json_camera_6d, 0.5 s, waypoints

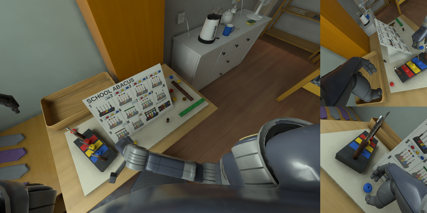R -175 234 610, 0 53 85, -77 -54 34, 46, tips 15 16 124, 24 77 125, 7 77 125, -10 40 66, -21 39 59. L -520 30 389, 0 54 84, -62 66 -42, 46, tips 15 -16 124, 24 -77 125, 7 -77 125, -10 -40 66, -22 -39 60. Base. Head -11 57. Camera 690, 0 -54 -84
{"right": {"position": [-0.175, 0.234, 0.610], "rotation": [-0.638, 0.650, -0.412, -0.770, -0.541, 0.338], "gripper": 0.046, "thumb": [0.015, 0.016, 0.124], "index": [0.024, 0.077, 0.125], "middle": [0.007, 0.077, 0.125], "ring": [-0.010, 0.040, 0.066], "little": [-0.021, 0.039, 0.059]}, "left": {"position": [-0.520, 0.030, 0.389], "rotation": [0.788, 0.520, -0.331, -0.616, 0.664, -0.425], "gripper": 0.046, "thumb": [0.015, -0.016, 0.124], "index": [0.024, -0.077, 0.125], "middle": [0.007, -0.077, 0.125], "ring": [-0.010, -0.040, 0.066], "little": [-0.022, -0.039, 0.060]}, "base": [0.000, 0.000, 0.000], "head": [-0.199, 1.001]}

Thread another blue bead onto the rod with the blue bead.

{"right": {"position": [-0.175, 0.242, 0.624], "rotation": [-0.639, 0.646, -0.417, -0.769, -0.538, 0.345], "gripper": 0.021, "thumb": [0.015, 0.030, 0.124], "index": [0.024, 0.063, 0.125], "middle": [0.007, 0.065, 0.125], "ring": [-0.010, 0.040, 0.066], "little": [-0.021, 0.039, 0.059]}, "left": {"position": [-0.520, 0.030, 0.388], "rotation": [0.788, 0.520, -0.330, -0.616, 0.664, -0.425], "gripper": 0.046, "thumb": [0.015, -0.015, 0.125], "index": [0.024, -0.077, 0.125], "middle": [0.007, -0.078, 0.125], "ring": [-0.010, -0.040, 0.066], "little": [-0.021, -0.039, 0.060]}, "base": [0.000, 0.000, 0.000], "head": [-0.202, 1.001]}
